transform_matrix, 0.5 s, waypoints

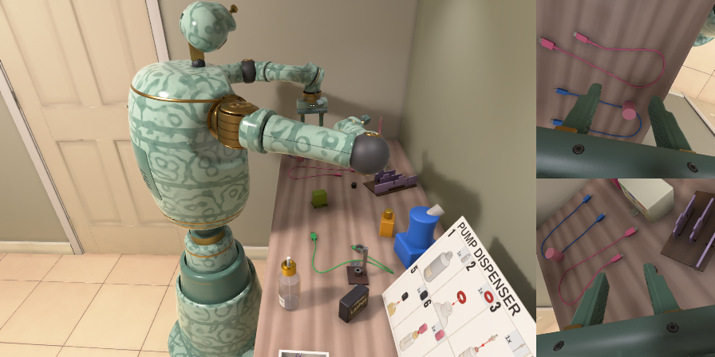R 514 -152 176, 52 50 -69, 51 -83 -22, 42. L 491 44 202, 0 0 -100, -86 51 0, 55. Base. Camera -266 -986 755, 40 76 -52, 86 -50 -6
right matrix: 0.684 0.511 0.521 0.514 0.240 -0.832 0.501 -0.152 0.689 -0.217 -0.691 0.176; gripper: 0.042
left matrix: -0.513 -0.859 0.004 0.491 -0.859 0.513 0.001 0.044 -0.003 -0.003 -1.000 0.202; gripper: 0.055
base: 0.000 0.000 0.000

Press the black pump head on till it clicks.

right matrix: 0.684 0.511 0.521 0.513 0.240 -0.832 0.500 -0.153 0.689 -0.217 -0.692 0.177
left matrix: -0.513 -0.859 0.006 0.490 -0.859 0.513 0.003 0.044 -0.005 -0.004 -1.000 0.202
base: 0.016 0.019 0.097
